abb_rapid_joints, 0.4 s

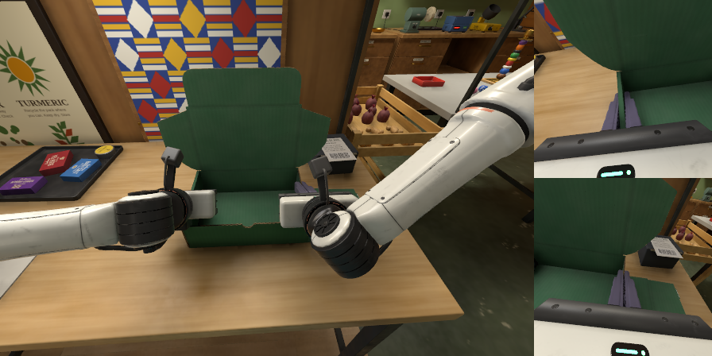R joints 115 30 -133 137 -152 89 -49, 501 -178 836, 87 -14 -46, -16 -99 0, 2. L joints 85 32 -97 118 -151 76 -93, 559 61 806, 78 -13 -62, -16 -99 0, 9. Torso joints 204. Base. Camera 151 -18 1183, 75 -17 -64, -22 -98 0
T_ROB_R: MoveAbsJ [115.1,29.5,-133.0,137.4,-152.3,89.2,-49.0], vmax, fine, tool0;
T_ROB_R: g_MoveTo 1.7;
T_ROB_L: MoveAbsJ [85.0,32.3,-97.1,117.8,-150.5,75.6,-92.9], vmax, fine, tool0;
T_ROB_L: g_MoveTo 9.2;
Set_torso [203.6];
Set_base [0.0,0.0,0.0];

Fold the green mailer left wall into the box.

T_ROB_R: MoveAbsJ [114.8,29.8,-133.1,136.8,-151.0,87.1,-49.8], vmax, fine, tool0;
T_ROB_R: g_MoveTo 0.0;
T_ROB_L: MoveAbsJ [81.2,32.1,-100.0,117.7,-159.8,75.0,-89.2], vmax, fine, tool0;
T_ROB_L: g_MoveTo 8.6;
Set_torso [202.0];
